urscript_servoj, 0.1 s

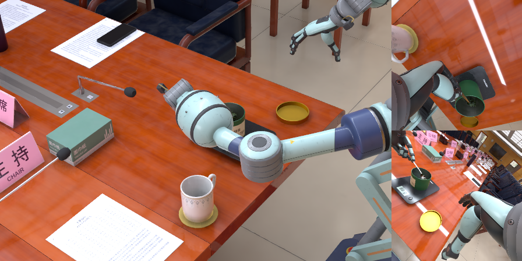R joints 101 40 -89 129 -115 81 -103, 465 -73 965, -1 0 -100, 97 26 -1, 96, tips 15 -21 117, 21 115 119, 4 116 120, -13 115 117. L joints 78 54 -77 74 109 -85 117, 594 282 879, 5 -90 -44, 16 -43 89, 0, tips 16 -41 123, 17 -53 125, 7 -45 63, -10 -44 56. Torso joints 314. Camera -331 1417 2041, 51 -59 -63, -78 -62 -5
servoj([1.7579, 0.7028, -1.5613, 2.2516, -2.0067, 1.4162, -1.8058]) # right
rq_move(0) # right
set_thumb([0.015, -0.021, 0.117]) # right
set_index([0.021, 0.115, 0.119]) # right
set_middle([0.004, 0.116, 0.120]) # right
set_ring([-0.013, 0.115, 0.117]) # right
servoj([1.3654, 0.9370, -1.3432, 1.2984, 1.9037, -1.4782, 2.0429]) # left
rq_move(255) # left
set_thumb([0.016, -0.041, 0.123]) # left
set_index([0.017, -0.053, 0.125]) # left
set_middle([0.007, -0.045, 0.063]) # left
set_ring([-0.010, -0.044, 0.056]) # left
set_torso([0.314])

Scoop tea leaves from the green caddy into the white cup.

servoj([1.7586, 0.7042, -1.5607, 2.2517, -2.0060, 1.4163, -1.8068]) # right
set_thumb([0.015, -0.022, 0.118]) # right
set_index([0.021, 0.116, 0.119]) # right
servoj([1.2866, 0.9540, -1.2675, 1.1817, 2.0559, -1.4919, 1.8717]) # left
rq_move(254) # left
set_thumb([0.020, -0.059, 0.116]) # left
set_index([0.020, -0.034, 0.116]) # left
